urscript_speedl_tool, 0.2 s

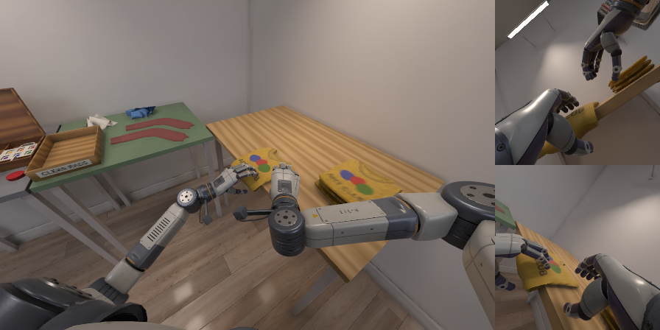R 94 394 373, 9 76 64, 11 -65 75, 62, tips 15 8 124, 21 85 125, 4 85 125, -13 86 122, -27 88 109. L 7 457 438, 78 48 40, -42 88 -22, 76, tips 15 -2 125, 21 -92 126, 4 -92 125, -12 -93 122, -28 -94 107. Base. Head 17 40. Camera 456, 0 64 76, 100 0 0

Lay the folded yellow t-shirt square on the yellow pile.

speedl(in_tool([0.000, 0.000, 0.000, 0.00, 0.00, 0.00]), a=5) # right
rq_move(90) # right
set_thumb([0.000, 0.000, 0.000]) # right
set_index([0.000, 0.000, 0.000]) # right
set_middle([0.000, 0.000, 0.000]) # right
set_ring([0.000, 0.000, 0.000]) # right
set_little([0.000, 0.000, 0.000]) # right
speedl(in_tool([-0.004, -0.026, 0.048, 0.03, -0.02, 0.02]), a=5) # left
rq_move(54) # left
set_thumb([0.000, 0.000, 0.000]) # left
set_index([0.000, 0.000, 0.000]) # left
set_middle([0.000, 0.000, 0.000]) # left
set_ring([0.000, 0.000, 0.000]) # left
set_little([0.000, 0.000, 0.000]) # left
set_base([0.000, 0.000, 0.00])
set_head([0.00, 0.00])
